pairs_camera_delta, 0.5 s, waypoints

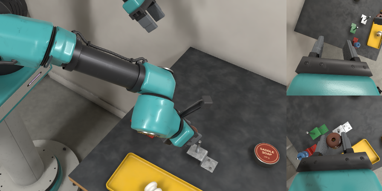R 124 100 778, 55 28 78, 50 64 -58, 39. L 36 -233 899, 65 68 35, -38 68 -63, 56. Camera 773, 2 -68 -73

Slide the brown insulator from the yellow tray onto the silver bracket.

R: position x=+32 y=+5 z=+13 rotation rx=+9.0 ry=+11.3 rz=-10.5 grip=-39 | L: position x=+0 y=+0 z=+0
